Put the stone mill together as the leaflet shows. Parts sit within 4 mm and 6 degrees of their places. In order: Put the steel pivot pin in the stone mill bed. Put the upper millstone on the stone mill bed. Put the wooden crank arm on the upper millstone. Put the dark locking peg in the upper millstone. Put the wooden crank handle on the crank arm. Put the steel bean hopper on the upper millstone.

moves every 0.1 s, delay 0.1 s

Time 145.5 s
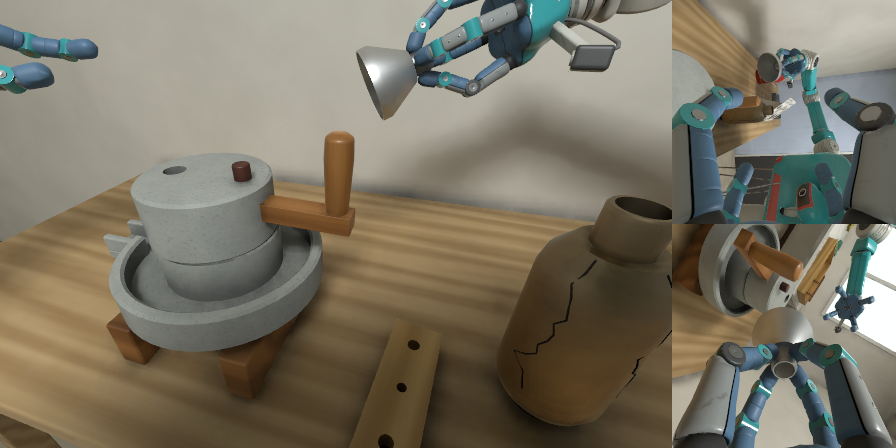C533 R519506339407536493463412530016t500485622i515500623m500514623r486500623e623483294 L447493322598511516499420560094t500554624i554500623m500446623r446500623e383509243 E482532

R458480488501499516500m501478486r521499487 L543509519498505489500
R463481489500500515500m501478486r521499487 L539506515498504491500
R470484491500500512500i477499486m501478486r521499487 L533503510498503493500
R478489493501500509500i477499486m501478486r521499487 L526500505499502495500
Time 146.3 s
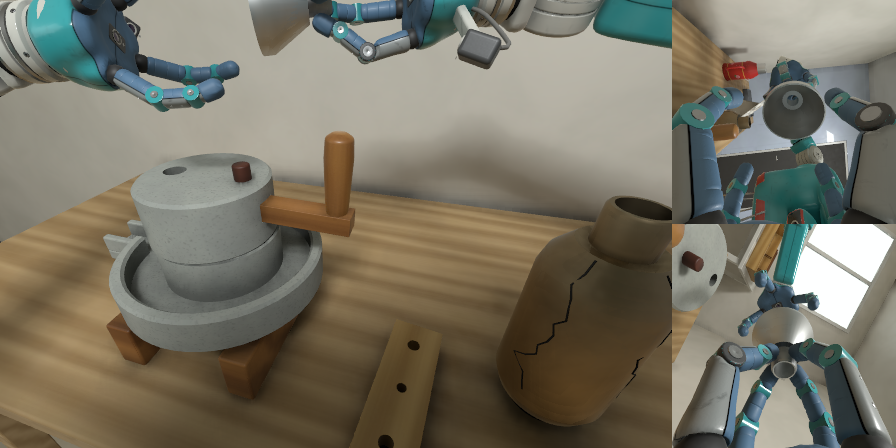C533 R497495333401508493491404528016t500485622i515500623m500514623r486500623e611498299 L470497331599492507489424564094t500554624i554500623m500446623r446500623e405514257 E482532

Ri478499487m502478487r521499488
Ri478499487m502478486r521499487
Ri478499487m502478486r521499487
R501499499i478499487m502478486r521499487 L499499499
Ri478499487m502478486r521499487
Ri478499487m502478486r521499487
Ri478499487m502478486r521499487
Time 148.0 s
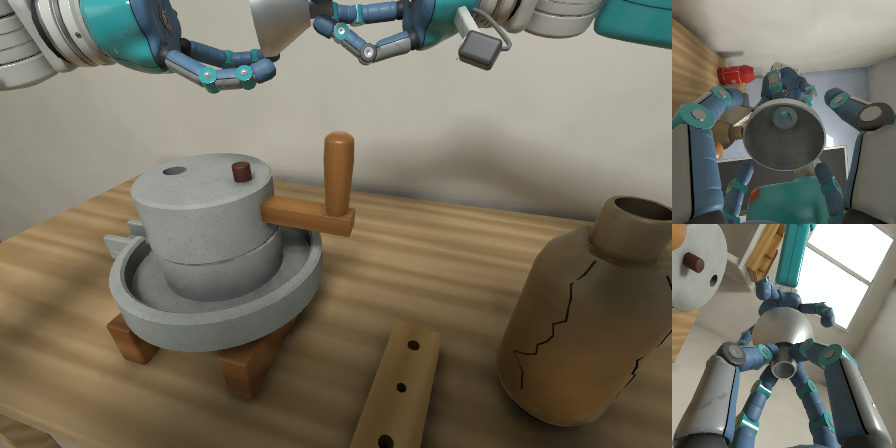C533 R497495333401508493490404528016t500485622i515500623m500514623r486500623e611498299 L481494333599492509488424564094t500554624i554500623m500446623r446500623e410513259 E482532

Ri478499487m502478486r521499487
Ri478499487m502478486r521499487 L500498499
Ri478499487m502478486r521499487 Lt500494500i495500500m500505500r505500500
Ri478499487m502478486r521499487
Ri478498487m502478486r521498487 Li495500500m500505500
Ri478498487m502478486r521498487 Li495500500m500505500r505500500
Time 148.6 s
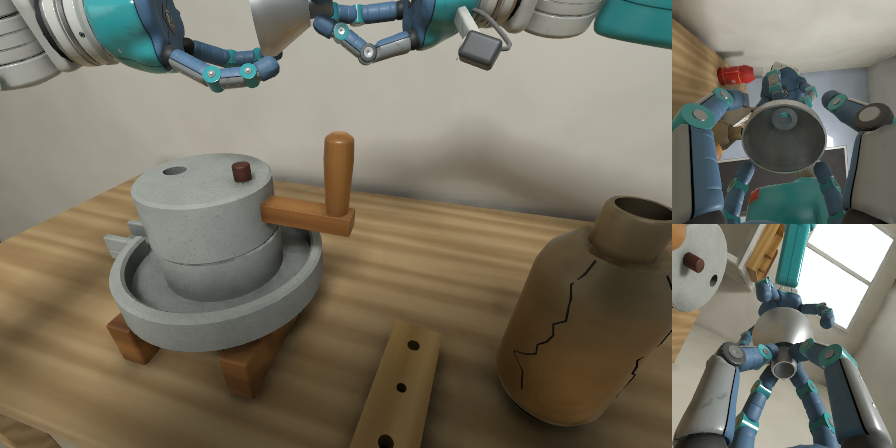C533 R497495333401508493490404528016t500485622i515500623m500514623r486500623e611498299 L481494333599492509488424564087t500550624i551500623m500449623r449500623e410513259 E482532

Ri478498487m502478486r521498487 Li495500500m500505500r505500500
Ri478498487m502478486r521498487 Li495500500m500505500r505500500
Ri478498487m502478486r521498487 Lt500498500i495500500m500505500r505500500
Ri478498487m502478486r521498487 Lt500497500i495500500m500505500r505500500
Ri478498487m502478486r521498487 Lt500496500i495500500m500505500r505500500
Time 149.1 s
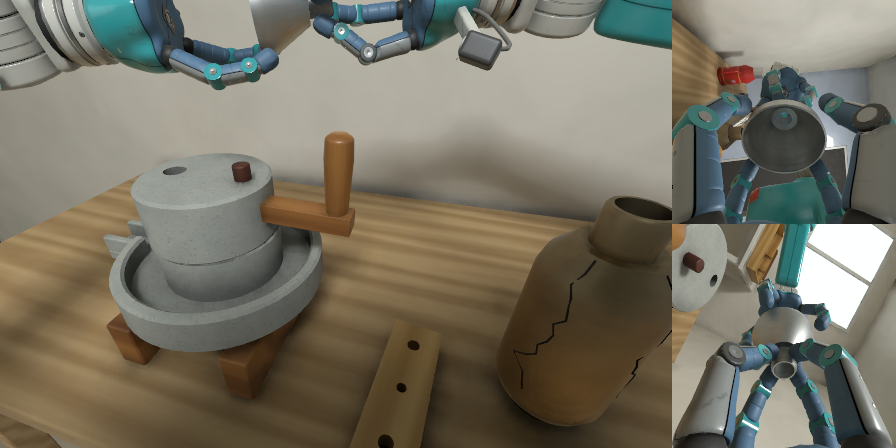C533 R497495333401508493490404528016t500485622i515500623m500514623r486500623e611498299 L481494333599492509488424564079t500548624i545500623m500456623r455500623e410513259 E482532

Ri478498487m502478486r521498487 Lt500496500i495500500m500505500r505500500
Ri478498487m502478486r521498487 Lt500495500i499500500m500505500r505500500
Ri478498487m502478486r521498487 Lt500495500m500500499r500500499
Ri478498487m502478486r521498487 Lt500500499m500501500r501500500
Ri478498487m503478486r521498487 Lt500495499i490500499m500509499r509500499
Ri478498487m503478486r521498487 Lt500489498i482500497m500518497r518500497
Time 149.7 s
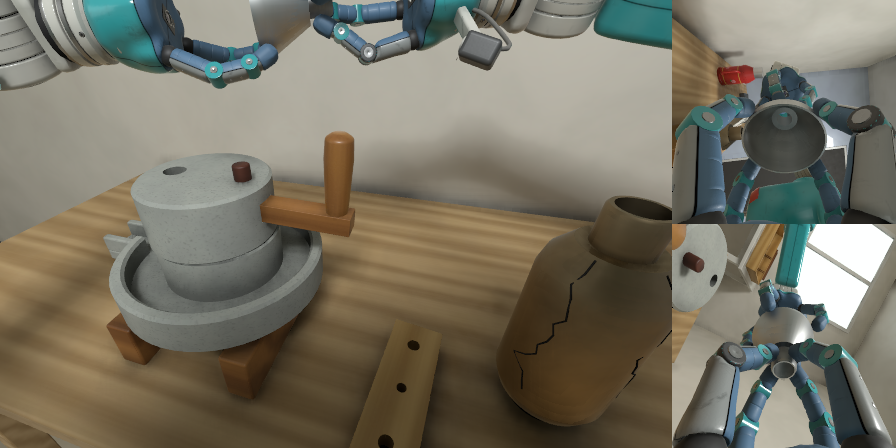C533 R497495333401508493490404528016t500485622i515500623m500514623r486500623e611498299 L481494333599492509488424564070t500543623i542500623m500459623r458500623e410513259 E482532

Ri478498487m503478486r521498487 Lt500485497i477500494m500523494r523500494
Ri478498487m503478486r521498487
Ri478498487m503478486r521498487
Ri478498487m503478486r521498487 Lm500520495
Ri478498487m503478486r521498487 Lr521500495
Ri478498487m503478486r521498487
Rt500507496i488499494m501488494r511499494
Rt500499500i499500500m500499500r501500500
R501499499t500499500i501500500m500501500r499500500
Rt500498500i503500500m500503500r498500500
Rt500497499i503500499m500503499r497500499
Rt500492500i508500499m500510499r490500499
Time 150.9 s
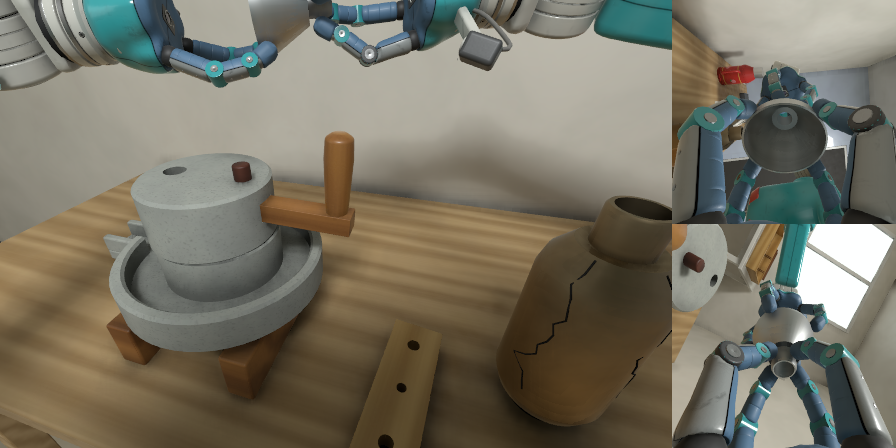C533 R497495334401508493491404528020t500482623i517500623m500516624r484500623e611498299 L481494333599492509488424564067t500542623i540500623m500462623r461500623e410513259 E482532

Rt500489501i512500500m500513500r486500500
Rt500491501r488500501
Rr493500501
hold
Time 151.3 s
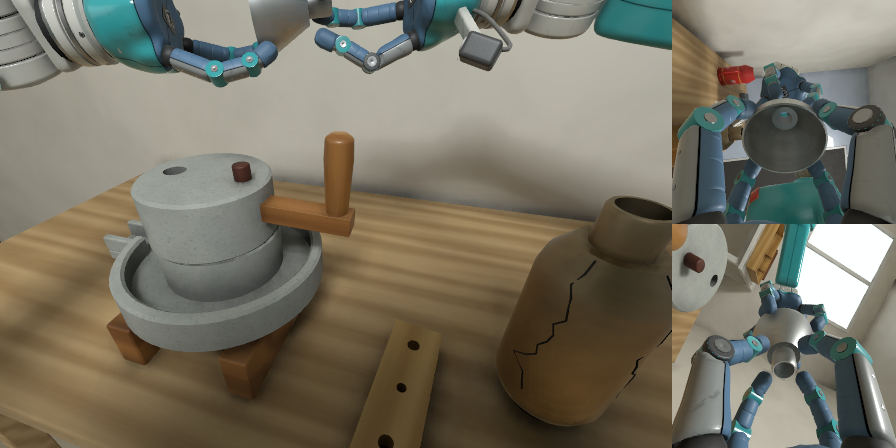C533 R497495333401508493490404528041t500472623i527500623m500527623r473500623e611499299 L481494333599492509488424564067t500542623i540500623m500462623r461500623e410513259 E482532

Rt500499500r499500500
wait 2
R501498498
R505498499e504497498
R512498500e508498495
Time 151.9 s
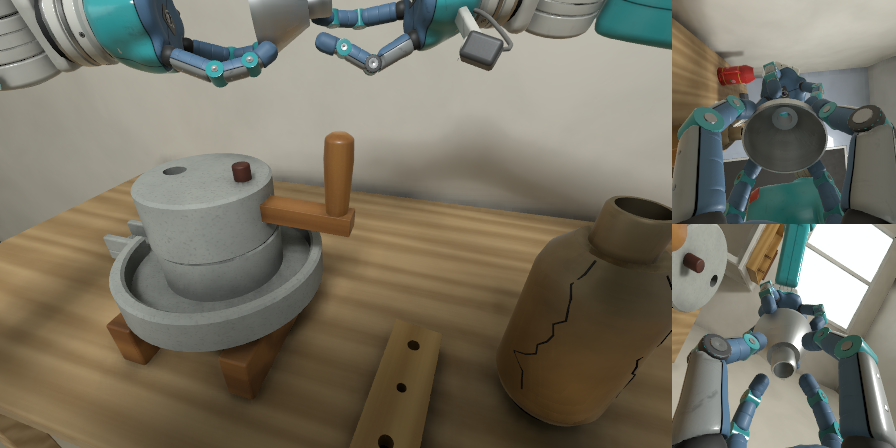C533 R497495333401508493491404528046t500470623i530500623m500530623r470500623e611498299 L481494333599492509488424564067t500542623i540500623m500462623r461500623e410513259 E482532

R516498500e508505492 L494499498
R517497500e507508491 L484500497
R512497500e506504493 L479500497500500503500
L482500498499500509500
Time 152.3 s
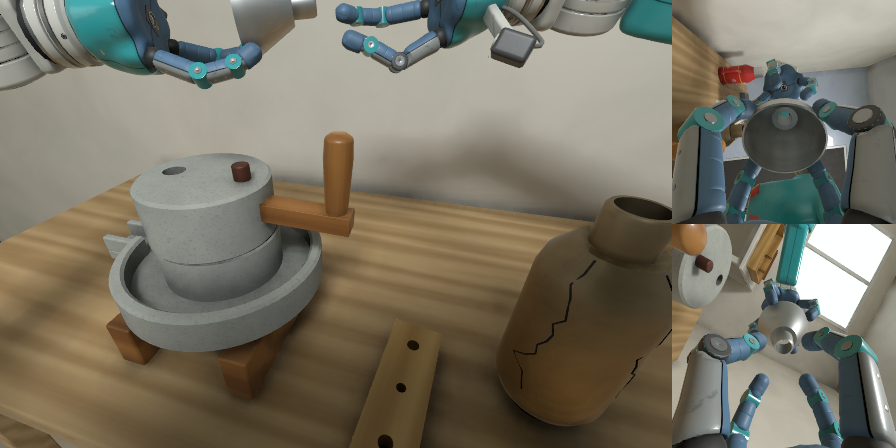C533 R504495334401508493490404528046t500470623i530500623m500530623r470500623e614500296 L477494332599492509488424564067t500542623i540500623m500462623r461500623e408513258 E482532

L488499498499500514500
L491500498499500517500
L492500498498500519500
L494501499498500519500
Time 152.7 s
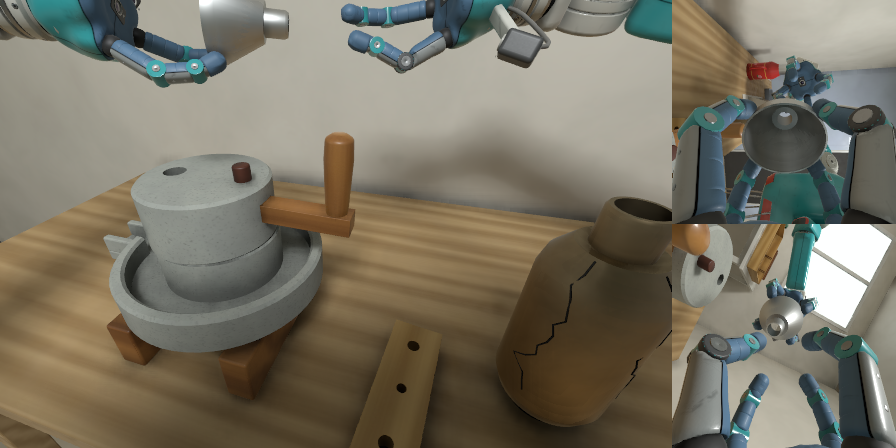C533 R504495334401508493490404528046t500470623i530500623m500530623r470500623e615500295 L471496332599514510504424565067t500542623i540500623m500462623r461500623e401507259 E482532

L494501500498501518500
L493500501498501518500
L491500501499500518500
L491500501499500518500
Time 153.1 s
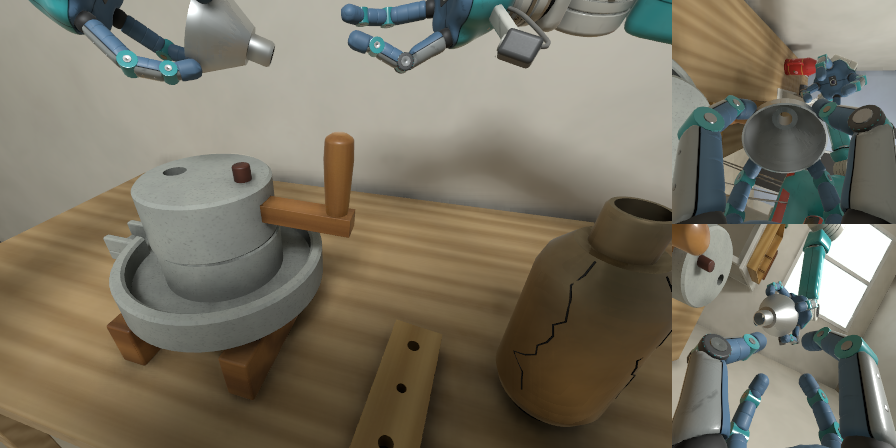C533 R504495334401508493491404528046t500470623i530500623m500530623r470500623e615500295 L468497332591540508525430567067t500542623i540500623m500462623r461500623e396496262 E482532

L491501501498500519500
L491501501498500519500
R501499499 L491502500499500518500
L491503500499500518500
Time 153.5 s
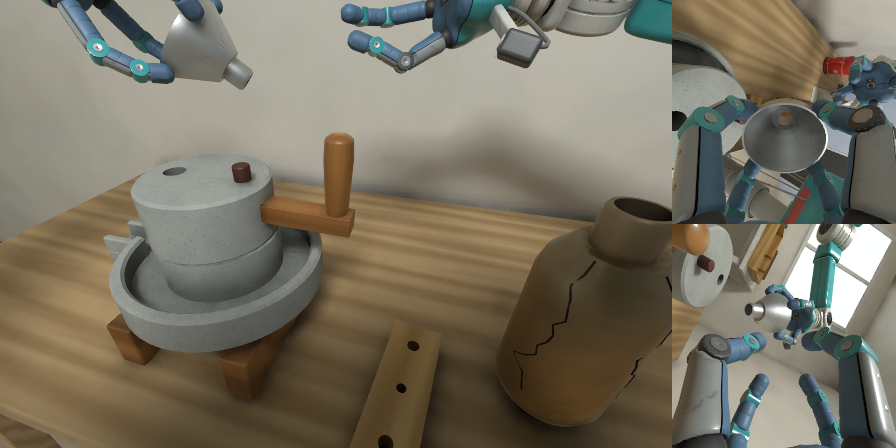C533 R504495334401508493491404528046t500470623i530500623m500530623r470500623e615500295 L464498333577563507542441569067t500542623i540500623m500462623r461500623e395485265 E482532

L492504500498500519500
L493505500498500518500
L494506500498501518500
L494506500498501518500
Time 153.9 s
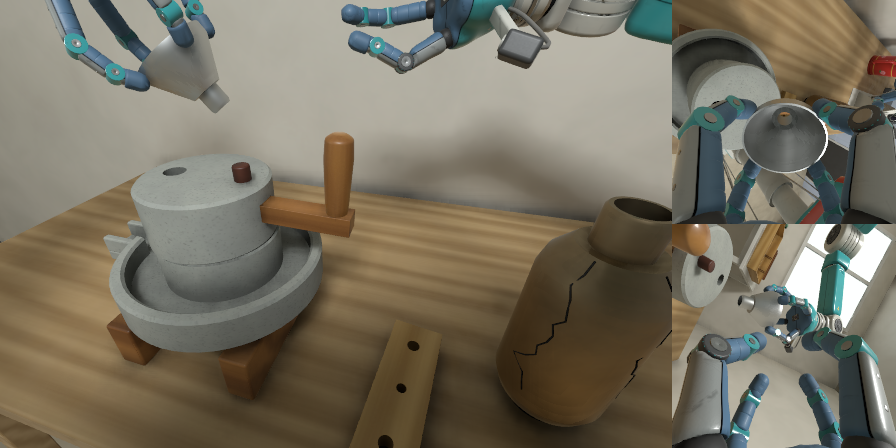C533 R504495334401508493491404528046t500470623i530500623m500530623r470500623e615500295 L460502334557582505556456570067t500542623i540500623m500462623r461500623e397476268 E482532

L495507500499500519500
L496508499499500519500
L497508499499500518500
L498509499498500518500
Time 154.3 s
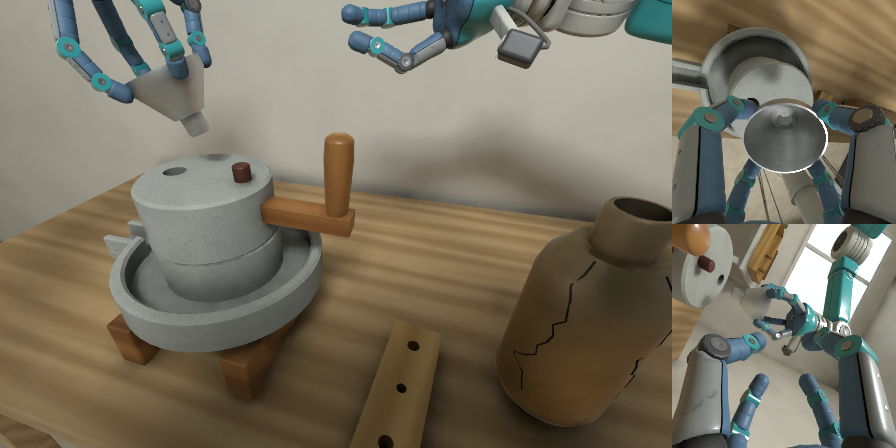C533 R504495334401508493491404528046t500470623i530500623m500530623r470500623e615500295 L457506334533595503566475571067t500542623i540500623m500462623r461500623e402469271 E482532

L499509499498500517500
L500507500499500516500
L500506500499500514500
L501505499499500511500
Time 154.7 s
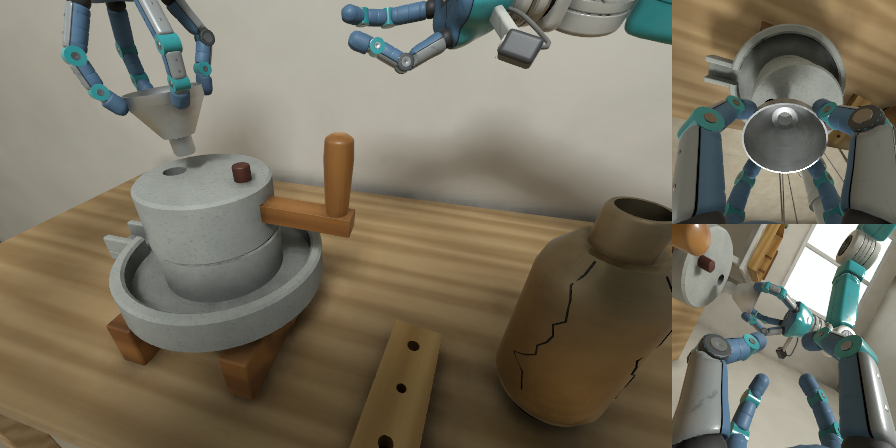C533 R504495334401508493491404528046t500470623i530500623m500530623r470500623e615500295 L456510334509600501569493572067t500542623i540500623m500462623r461500623e410465274 E482532

L501503499500501507500i478501494m501520495r521501495
Li478501494m501520495r521501495
L500499499500500501500i478501494m501520495r521501495
Li478501494m501520495r521501495
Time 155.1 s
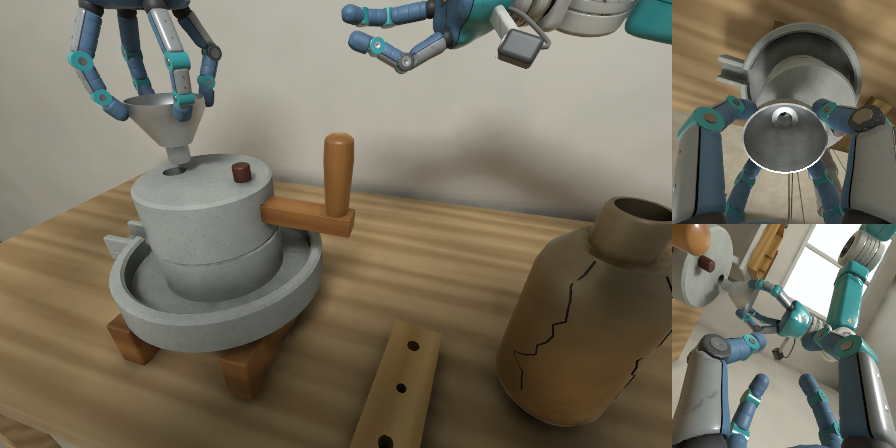C533 R504495334401508493491404528046t500470623i530500623m500530623r470500623e615500295 L456512334500600500570500571067t500542623i540500623m500462623r461500623e415464275 E482532

Li478501494m501520495r521501495
Li478501494m501520495r521501495
L499498498i478501494m501520495r521501495
L497500498i478501494m501520495r521501495
L494503498i478501494m501520495r521501495
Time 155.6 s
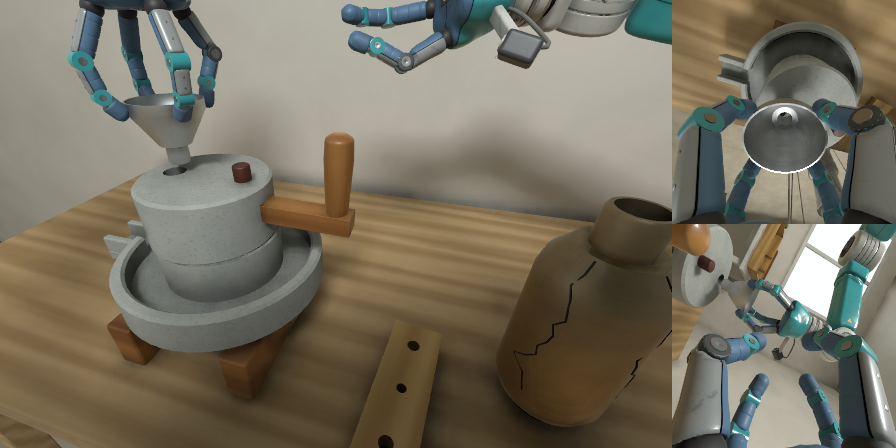C533 R504495334401508493491404528046t500470623i530500623m500530623r470500623e615500295 L456512334500600500570500571067t500542623i540500623m500462623r461500623e415464275 E482532

L496507498i478501494m501520495r521501495
L499509498i478501494m501520495r521501495
L501511498i478501494m501520495r521501495
L501510499i478501494m501520495r521501495
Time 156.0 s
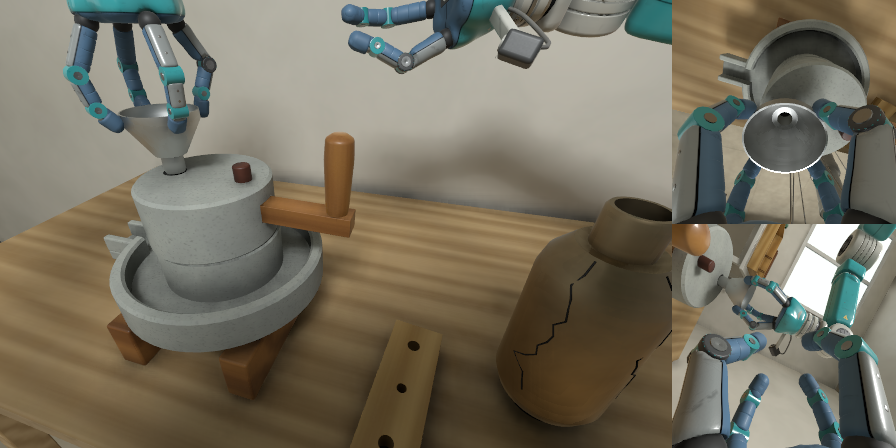C533 R504495334401508493490404528046t500470623i530500623m500530623r470500623e615500295 L454515334500600500570500572067t500542623i540500623m500462623r461500623e413466275 E482532

L501507499i478501494m502520495r521501495
L501504499i478501494m502520495r521501495
Li478502494m502520495r521502495
Li478502494m502520495r521502495
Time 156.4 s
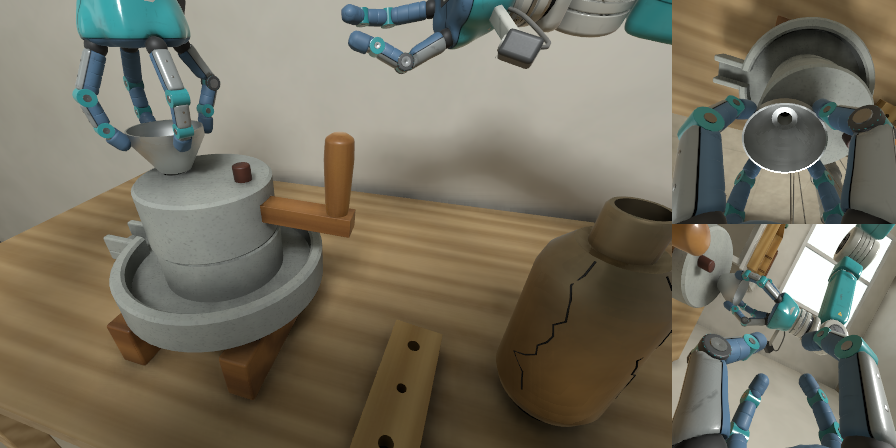C533 R504495334401508493490404528046t500470623i530500623m500530623r470500623e615500295 L455519334500600500570500571067t500542623i540500623m500462623r461500623e413468275 E482532

Li478502494m502520495r521502495
Li478502494m502520495r521502495
Li478502494m502520495r521502495
L500499499i478502494m502520495r521502495
R503499495500500498500t500492500i508500500m500508500r492500500 Lt500493499i489501498m501510498r511501498
R507499488500500495500t500483500i517500500m500517500r483500500 L500498499t500499500i499500500m500501500r501500500
R511499482499501492500t500477500i523500500m500523500r477500500 Lt500501500i501500500m500499500r499500500
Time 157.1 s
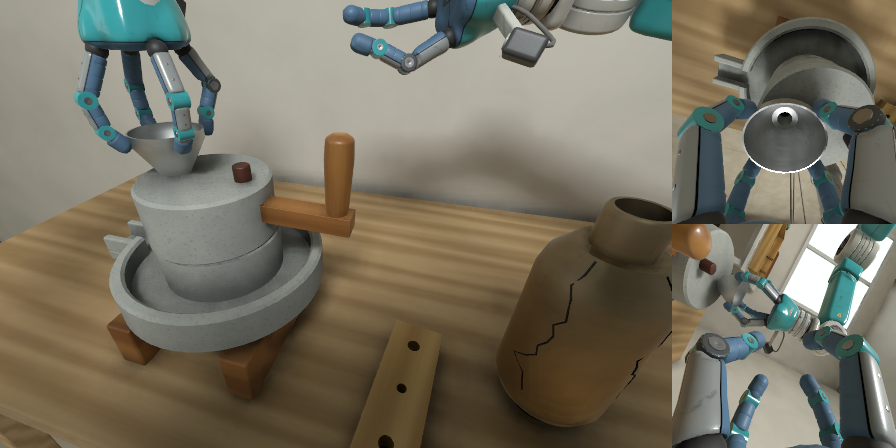C533 R505495333401510492489405528053t500466623i533500623m500533623r467500623e615499295 L455519334500600500570500571067t500542623i541500623m500461623r460500623e413468275 E482532

R513500479499501490500 Lt500503500i502500500m500498500r497500500
R514500478499501489500 L500491499t500504500i503500500m500497500r497500500e500501500
R514500478499501488500 L500481499t500508500i508500500m500490500r491500500
R514500478499501489500 L500473499501500498500t500510500i512500500m500487500r488500500
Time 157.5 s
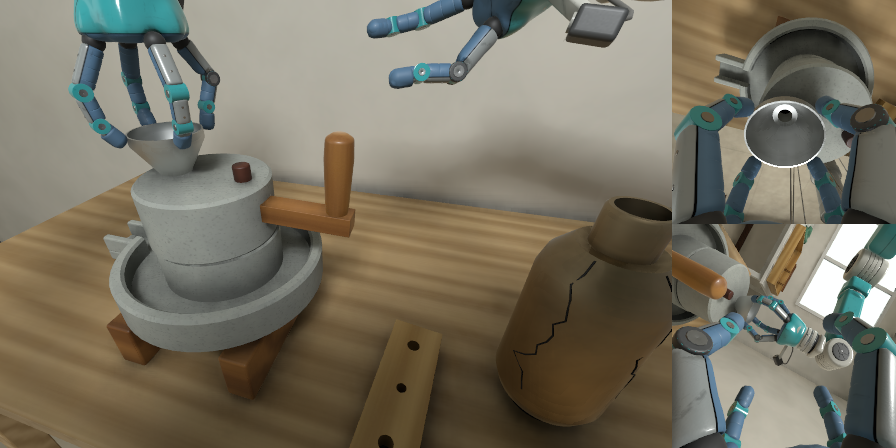C533 R510496324403524494475408530093t500446623i553500623m500553623r447500624e624488292 L454517334500600500570500572074t500546623i543500623m500458623r457500623e413468275 E482532

R514500477499501489500e516463489 L499467499503500495500t500507500i510500500
R514500477499501489500m500501500e514464488 L497464498506500491500
R514500477499501488500 L494462497508500487500
R513500478499502489500 L489463496509499485500
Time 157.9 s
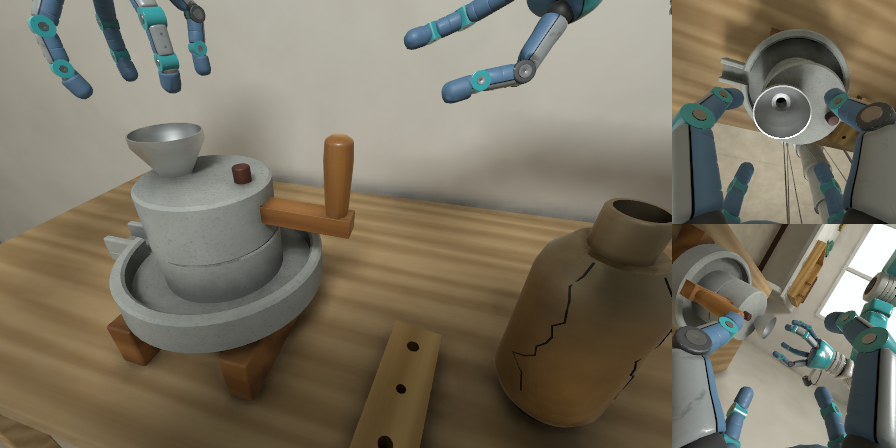C533 R517497315408540495461414532095t500446623i554500623m500554623r446500623e630474287 L454504333509599506570489571094t500554623i554500623m500447623r447500623e408464273 E482532

R513500478499502489500 L483464495510499484500
R513500479499501489500 L476469493510500483500
R511500481499501491500 L470478491510500483500
R507500487500501494500 L465487491510500484500
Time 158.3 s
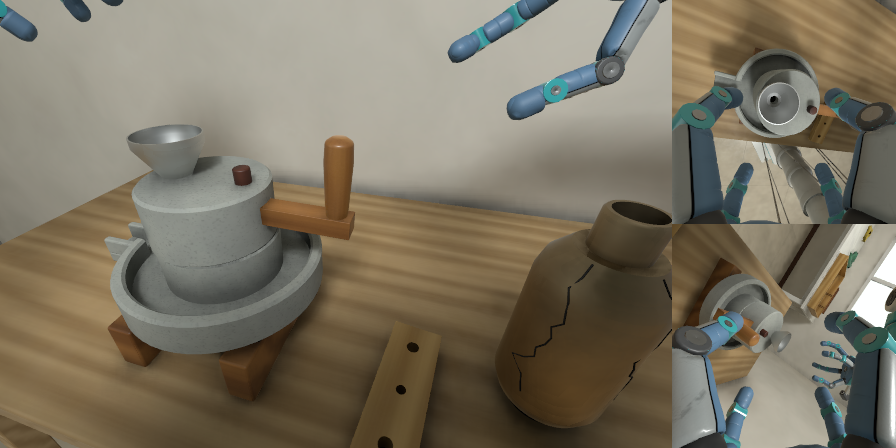C533 R522498306416554497449422535095t500446623i554500623m500554623r446500623e634462281 L446490331532592521563463568094t500554623i554500623m500446623r446500623e392463265 E482532

R504499494 L463494490510500484500
R501499499500500499500 L462500490510500484500
R500499500 L462505490510500484500
L464508490509500484500
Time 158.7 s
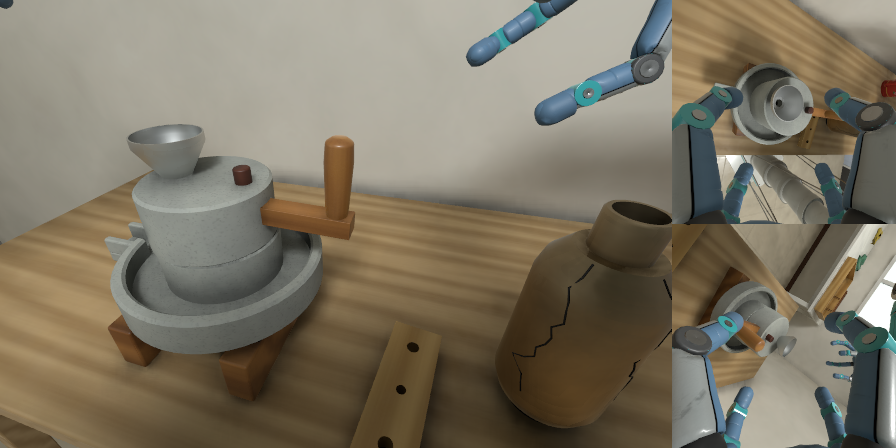C533 R524499304418557497446424536095t500446623i554500623m500554623r446500623e635458279 L430488328553578534552439560094t500554623i554500623m500446623r446500623e375471251 E482532

L467509491508500485500
L474507492507500488500
L480506494506499490500
L488504496504500493500
